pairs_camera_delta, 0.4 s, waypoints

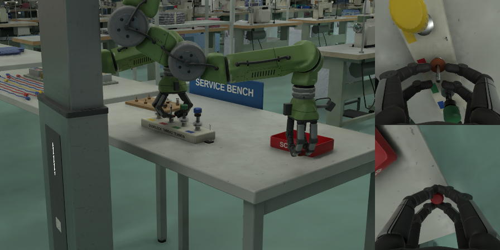R 306 71 1454, 0 97 25, 23 25 -94, 0, tips 19 -3 146, 18 4 146, -18 2 146, -18 -4 146. L -50 -24 1845, 0 97 25, 94 -9 33, 23, tips 18 19 130, 18 -19 130, -18 -16 129, -18 16 129. Base. Camera 1313, 0 -97 -25

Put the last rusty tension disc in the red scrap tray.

R: position x=+0 y=+0 z=+0 thumb thumb_x=-1 thumb_y=+6 thumb_z=-3 index index_x=+0 index_y=-8 index_z=-4 middle middle_x=+0 middle_y=-8 middle_z=-4 ring ring_x=+0 ring_y=+9 ring_z=-4 | L: position x=+0 y=-48 z=-13 grip=-15 thumb thumb_x=+0 thumb_y=-8 thumb_z=-3 index index_x=+0 index_y=+11 index_z=-4 middle middle_x=+0 middle_y=+6 middle_z=-2 ring ring_x=+0 ring_y=-6 ring_z=-2 | base forward=+0 left=+0 turn_left=+0.0
